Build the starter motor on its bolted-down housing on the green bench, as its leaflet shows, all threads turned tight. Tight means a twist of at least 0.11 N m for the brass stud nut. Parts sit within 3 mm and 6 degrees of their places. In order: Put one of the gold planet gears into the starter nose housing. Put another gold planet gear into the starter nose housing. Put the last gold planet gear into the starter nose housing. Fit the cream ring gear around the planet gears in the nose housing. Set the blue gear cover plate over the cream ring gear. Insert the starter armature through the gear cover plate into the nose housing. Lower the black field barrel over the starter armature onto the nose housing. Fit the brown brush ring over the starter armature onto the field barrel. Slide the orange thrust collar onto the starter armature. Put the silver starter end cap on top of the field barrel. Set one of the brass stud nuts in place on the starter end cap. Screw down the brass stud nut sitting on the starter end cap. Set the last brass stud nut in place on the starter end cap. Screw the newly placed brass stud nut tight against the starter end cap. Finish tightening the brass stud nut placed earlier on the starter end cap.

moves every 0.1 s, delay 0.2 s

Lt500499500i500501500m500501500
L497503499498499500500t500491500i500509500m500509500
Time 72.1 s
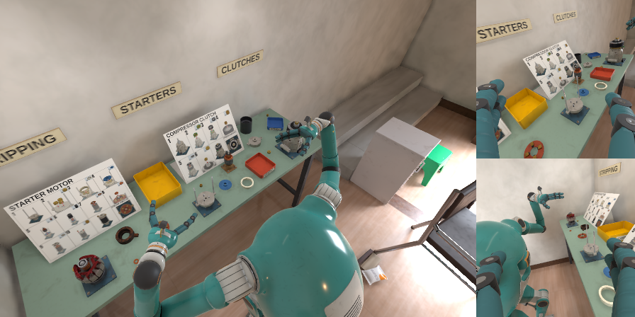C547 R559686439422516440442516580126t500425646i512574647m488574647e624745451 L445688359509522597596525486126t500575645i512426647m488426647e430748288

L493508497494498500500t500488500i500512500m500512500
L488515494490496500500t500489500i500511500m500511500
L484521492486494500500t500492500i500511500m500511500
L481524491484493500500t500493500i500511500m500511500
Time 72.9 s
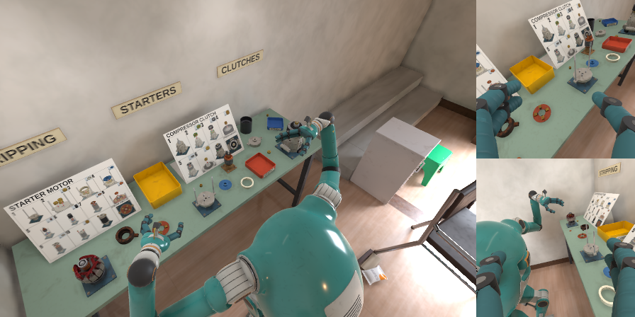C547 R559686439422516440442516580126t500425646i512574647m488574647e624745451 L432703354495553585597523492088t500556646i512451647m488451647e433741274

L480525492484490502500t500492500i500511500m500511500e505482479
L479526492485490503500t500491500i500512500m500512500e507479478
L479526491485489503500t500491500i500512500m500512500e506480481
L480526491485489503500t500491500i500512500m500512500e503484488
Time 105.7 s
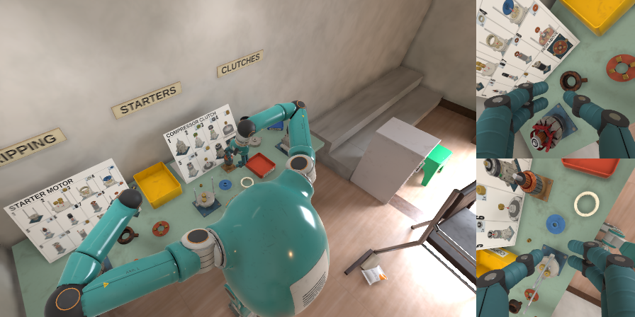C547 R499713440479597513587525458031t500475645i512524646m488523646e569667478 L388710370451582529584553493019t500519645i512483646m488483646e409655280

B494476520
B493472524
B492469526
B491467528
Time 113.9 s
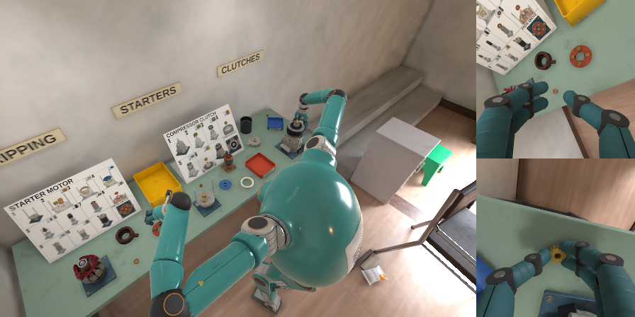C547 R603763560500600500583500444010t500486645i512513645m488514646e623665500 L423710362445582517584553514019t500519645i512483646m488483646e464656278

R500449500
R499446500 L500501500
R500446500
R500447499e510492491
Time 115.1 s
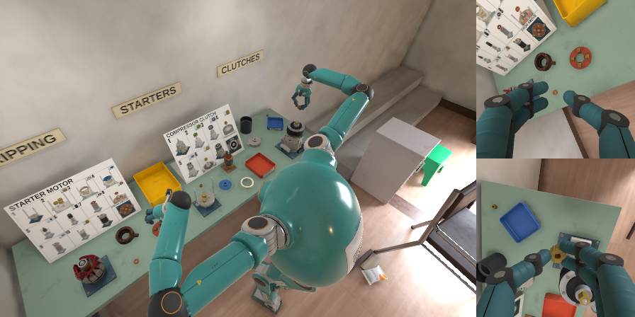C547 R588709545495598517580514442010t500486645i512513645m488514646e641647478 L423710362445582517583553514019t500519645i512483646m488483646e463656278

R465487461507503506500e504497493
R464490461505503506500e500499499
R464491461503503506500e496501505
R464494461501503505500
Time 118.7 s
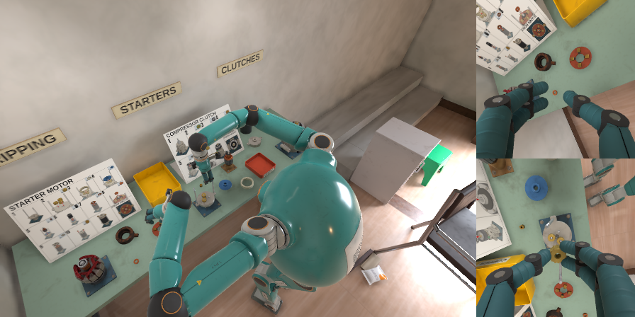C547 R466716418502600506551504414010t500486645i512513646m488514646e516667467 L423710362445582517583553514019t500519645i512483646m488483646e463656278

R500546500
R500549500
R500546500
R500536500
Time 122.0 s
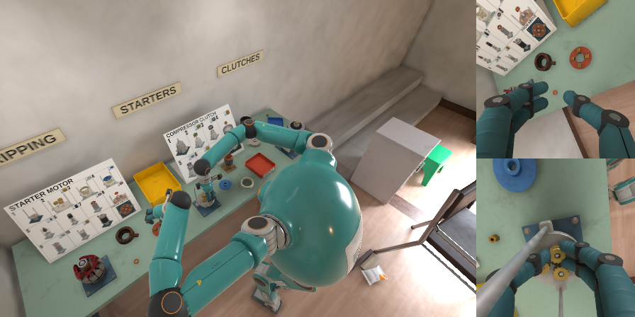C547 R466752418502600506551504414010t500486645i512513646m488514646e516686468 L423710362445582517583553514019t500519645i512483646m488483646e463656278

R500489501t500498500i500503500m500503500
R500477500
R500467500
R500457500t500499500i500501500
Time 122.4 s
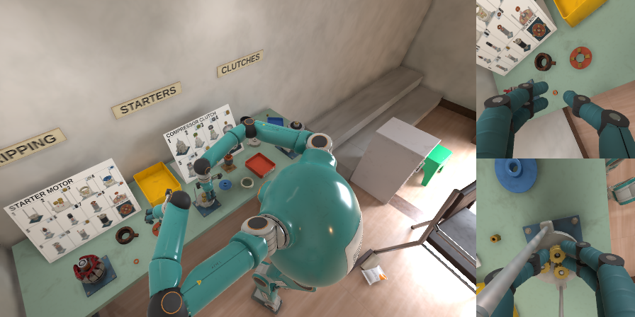C547 R466749418502600506551504414015t500483645i512515646m488516646e516683468 L423710362445582517584553514019t500519645i512483646m488483646e463656278

R500450500t500498500i500502500m500501500
R500447500i500502501m500502501
R502449501500500501500t500495500i500505501m500505501
R514465509499501505500t500487501i500513501m500513501
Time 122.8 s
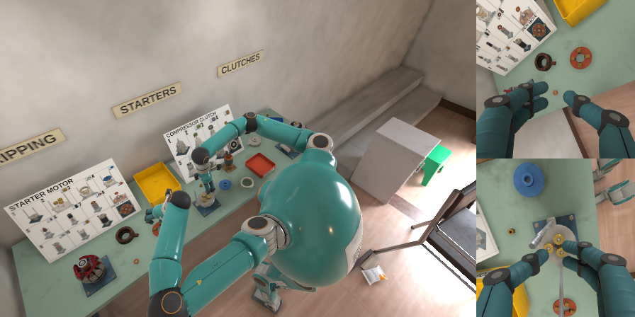C547 R466729418502600506551504414018t500482645i512517646m488517645e516671468 L423710362445582517583553514019t500519645i512483646m488483646e463656278

R528486519497501510500t500480500i500521500m500521500
R536507526497501513500t500475500i500526500m500526500
R540520527497502513500t500476500i500524500m500525500
R542522527497502510500
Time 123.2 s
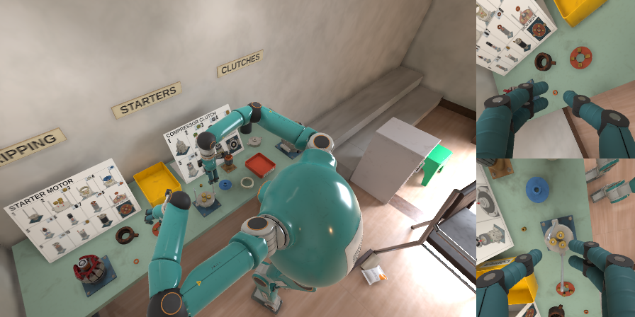C547 R474717423491600504550508414049t500466646i512532647m488532647e527668482 L423710362445582517584553514019t500519645i512483646m488483646e463656278

R542520527498501507500
R540522526499501500500
R538527525499502494500m500501500
R534532524498502490500
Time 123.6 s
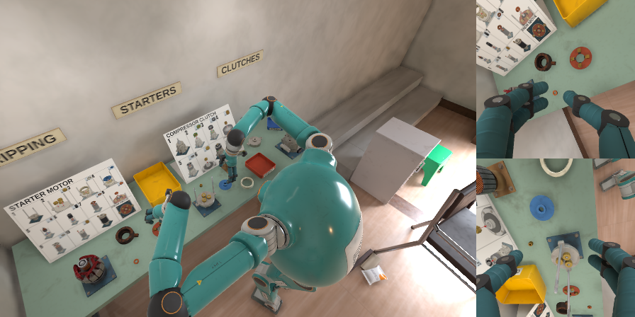C547 R493727435477597501546512412088t500447646i512551647m488552647e547674499 L423710362445582517584553514019t500519645i512483646m488483646e464656278

R532536523498501488500
R530537521498501488500
R527537519499501489500e521513508
R518533513500501493500e514511505
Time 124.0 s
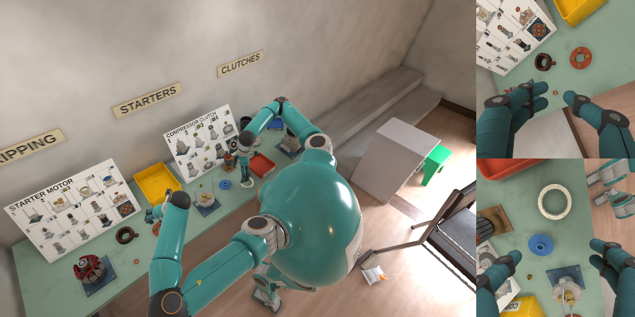C547 R508741445492600498545502411089t500446646i512552647m488553647e560682505 L423710362445582517584553514019t500519645i512483646m488483646e463656278

R510526507500501496500
R504514503
hold
hold
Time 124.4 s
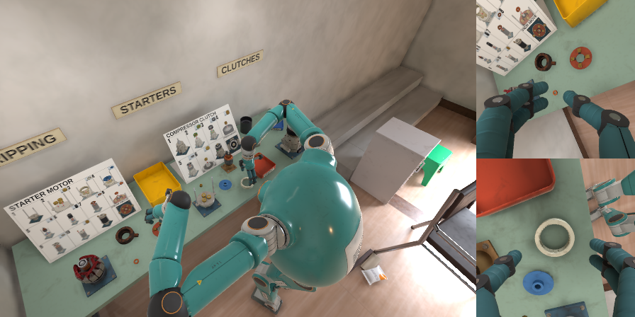C547 R516754449501600497544497410089t500446646i512552647m488553647e564686506 L423710362445582517583553514019t500519645i512483646m488483646e463656278

hold
R500509500
R500517500
R500522500
R500523500
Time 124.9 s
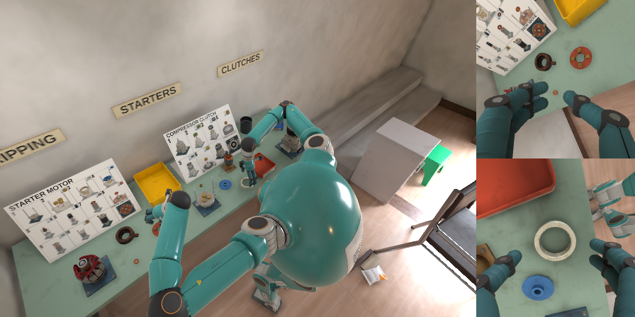C547 R516757449501600497544497410089t500446646i512552647m488553647e564688506 L423710362445582517583553514019t500519645i512483646m488483646e463656278

R500519499
R500513499
R500506500
hold
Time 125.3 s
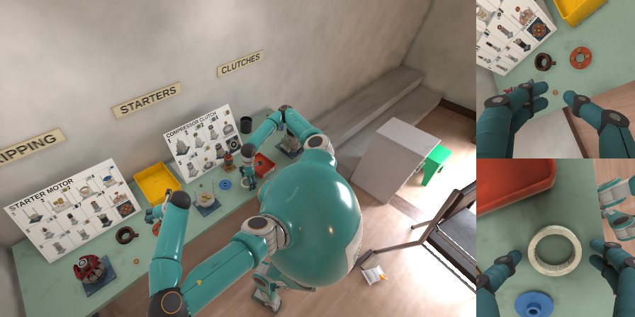C547 R515765449501600497544497410089t500446646i512552647m488553647e564693505 L423710362445582517584553514019t500519645i512483646m488483646e463656278

hold
Rt500509500i500493500m500492500
Rt500513500i500489500m500489500
Ri500489500m500489500
Ri500496500m500495500
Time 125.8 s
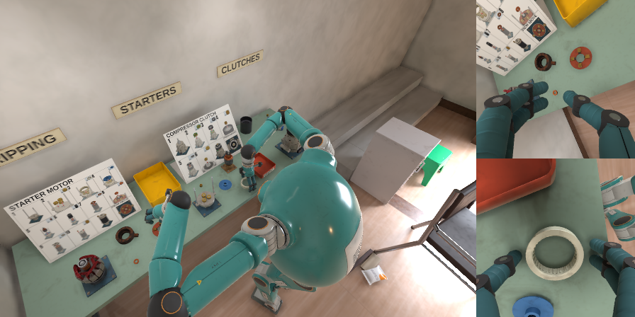C547 R515766449501600497544497410081t500451646i512549647m488549647e564694505 L423710362445582517583553514019t500519645i512483646m488483646e463656278

Rt500503500i500495500m500495500
Rt500493500i500499500m500499500
Rt500500499i500494499m500494499
Rt500509499i500490499m500490499
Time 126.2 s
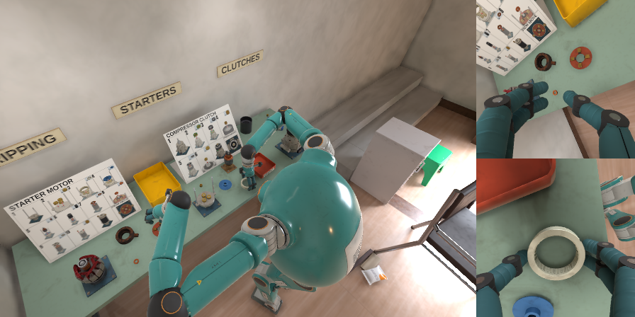C547 R515766449501600497544497410067t500457646i512541647m488542647e564694505 L423710362445582517583553514019t500519645i512483646m488483646e463656278

Rt500518498i500484498m500484498
Rt500517498i500486498
Rt500519497i500484497m500484497
hold
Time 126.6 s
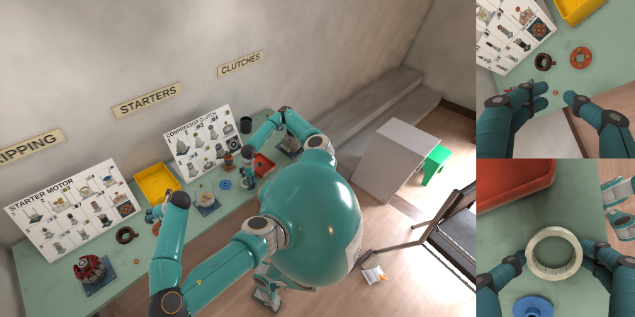C547 R515766449501600497544497410064t500456645i512537646m488537646e564694505 L423710362445582517583553514019t500519645i512483646m488483646e463656278

Rm500485498
Ri500486498
hold
R500497500t500518498m500486498
R500491500
R500481500
R499471500
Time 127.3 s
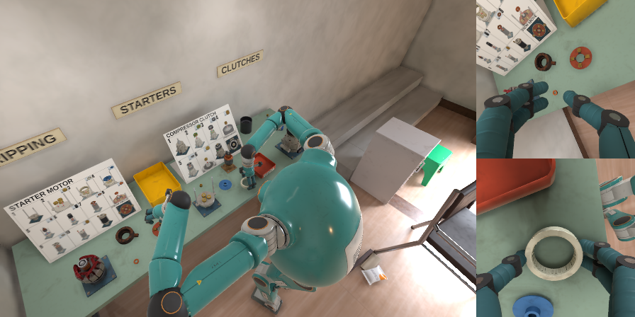C547 R516765449501600497544497410064t500456645i512537647m488538646e564693505 L423710362445582517583553514019t500519645i512483646m488483646e463656278

R497462496500498502500e497476502
R493456487500495505500e491474499
R488455478500491508500e484477495
R484459470501488510500
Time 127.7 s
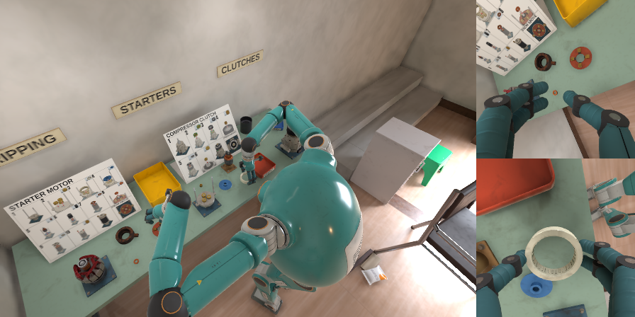C547 R514749447497600498547499412064t500456645i512537647m488538646e562684506 L423710362445582517584553514019t500519645i512483646m488483646e463657278

R482463466502487511500
R480464465503486512500
R476468465503485511500
R471474465503484508500
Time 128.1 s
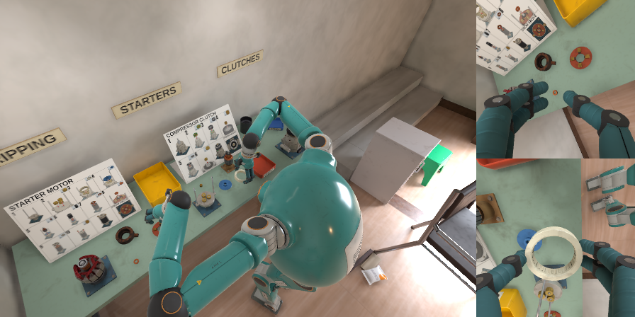C547 R504730431479598499565513425064t500456645i512537647m488538646e550676501 L423710362445582517583553514019t500519645i512483646m488483646e463657278

R464477471503484503500
R457478480503484497500e469484473
R453477486503484491500
R453474490503485489500
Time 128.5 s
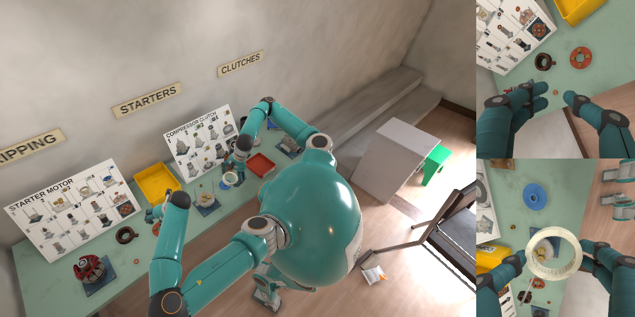C547 R490721421477597498579518441064t500456645i512537647m488538646e534670490 L423710362445582517583553514019t500519645i512483646m488483646e463657278

R454475492502486488500
R453478493502486488500
R461496494501488491500
R477525496501493495500
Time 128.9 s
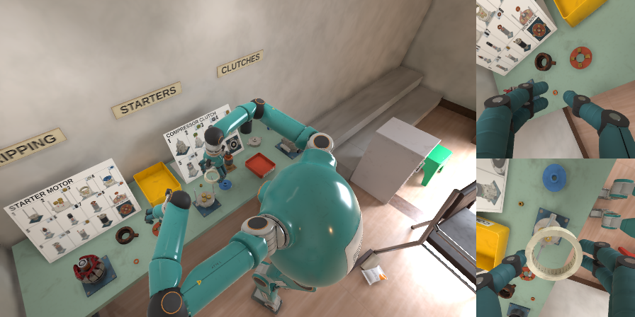C547 R469710418496600499592503461064t500456645i512537647m488538646e521664473 L423710362445582517583553514019t500519645i512483646m488483646e463657278

R490548500500497498500
R496554501500499500500
R499554501
R500552500
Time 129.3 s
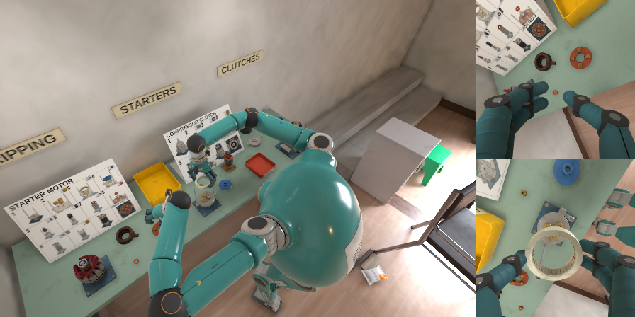C547 R463727417501600499594498467064t500456645i512537647m488537646e516673468 L423710362445582517584553514019t500519645i512483646m488483646e463657278

R500544500
R500532500
R500519500
R501508500
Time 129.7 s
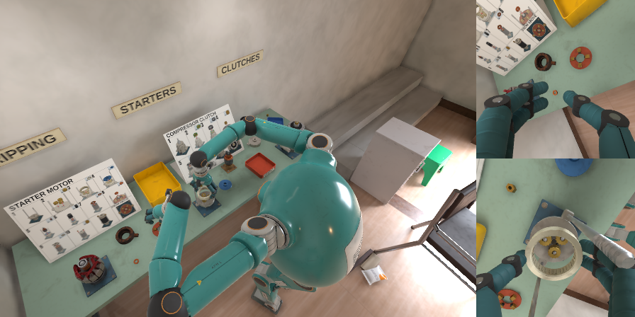C547 R463746416501600499594499467064t500456645i512537647m488537646e516683468 L423710362445582517583553514019t500519645i512483646m488483646e463657278

hold
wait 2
R499500500
R499501500
R500503500
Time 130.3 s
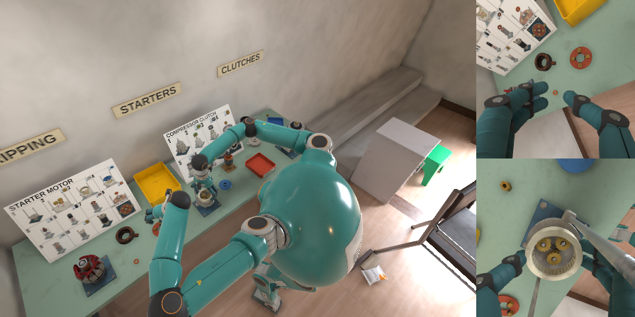C547 R463748416501600499594499467064t500456645i512537647m488538646e516684468 L423710362445582517583553514019t500519645i512483646m488483646e463657278

R500504500
R500504500
R500505500
R500505500
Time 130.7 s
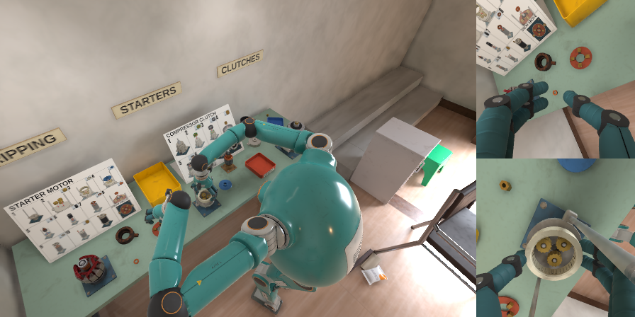C547 R463749416501600499594499467064t500456645i512537647m488538646e516685468 L423710362445582517583553514019t500519645i512483646m488483646e463657278

R500505500
R500505500
R500505500
R500503500
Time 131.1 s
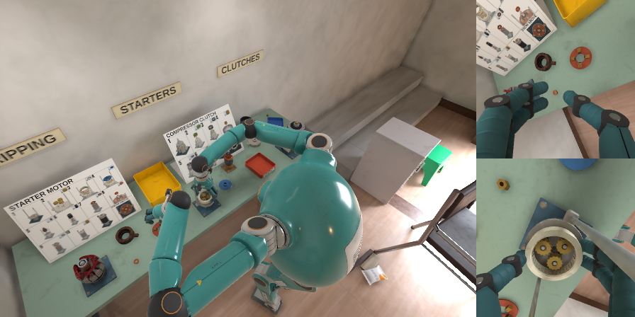C547 R463751416501600499594499467064t500456645i512537647m488538646e516686468 L423710362445582517583553514019t500519645i512483646m488483646e463657278

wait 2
Rt500509499i500493499m500493499
Rt500499500i500499500m500499500
Rt500499500i500501500m500501500
Rt500498500i500503500m500503500
Rt500497500i500504500m500504500
Rt500495500i500508500m500508500
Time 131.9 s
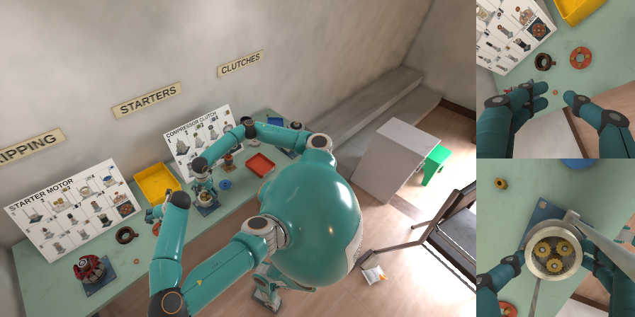C547 R463752416501600498594499467067t500454645i512538646m488539646e516687468 L423710362445582517583553514019t500519645i512483646m488483646e463657278

Rm500506500
hold
Rt500501500
Rt500503500
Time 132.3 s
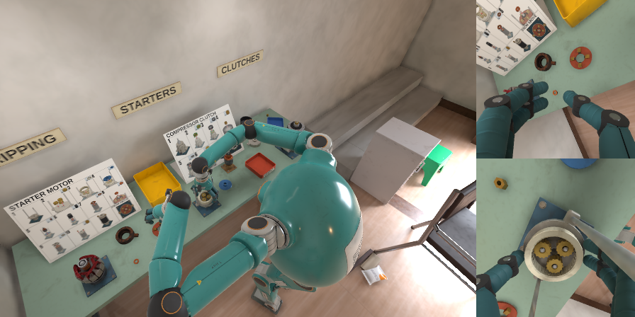C547 R463753416501600499594499467078t500450645i512545647m488546646e516687468 L423710362445582517583553514019t500519645i512483646m488483646e463657278

R500497501
R500491501
R500481500
R500472499
R500462500
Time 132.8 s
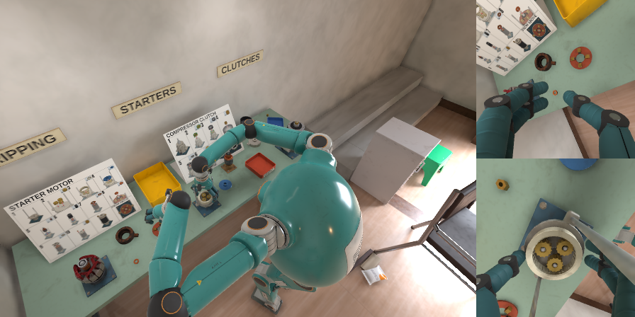C547 R463750417501600499594499467077t500452645i512546646m488546646e516684469 L423710362445582517583553514019t500519645i512483646m488483646e463657278

R500452500
R500447500
R500446500
R500453500
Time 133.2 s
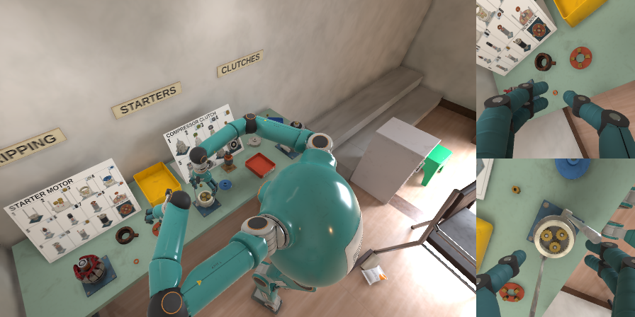C547 R462731417500600499594499467077t500452645i512546646m488546646e516674469 L423710362445582517583553514019t500519645i512483646m488483646e463656278

R500464500
R500478500
R500490500
hold
